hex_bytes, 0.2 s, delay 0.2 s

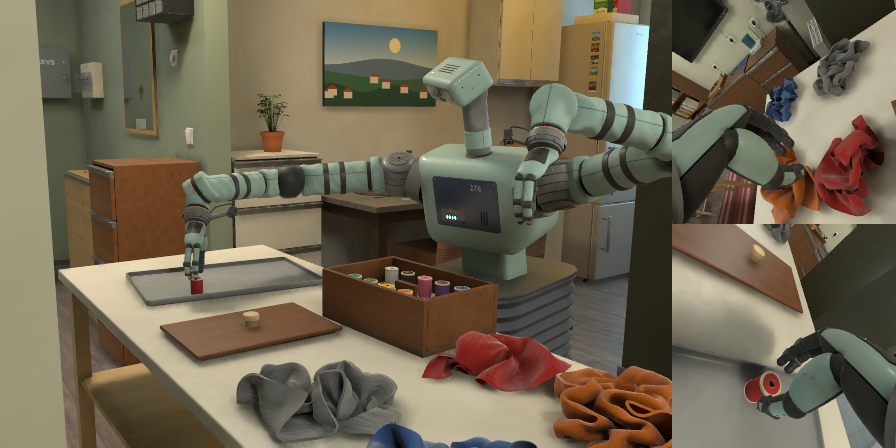R -319 380 1514, 1 100 0, -9 0 -100, 41, tips 13 13 105, 17 66 106, 3 66 105. L 315 180 1098, 0 100 0, 49 0 87, 21, tips 12 -23 104, 18 -56 105, 3 -56 105. Base. Camera 442, 0 17 98, 100 0 0

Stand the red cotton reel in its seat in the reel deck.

7FF800855800800800A147FF8288008007D28008007DF800800800800800800800BD3800800800800800800800800800800800800
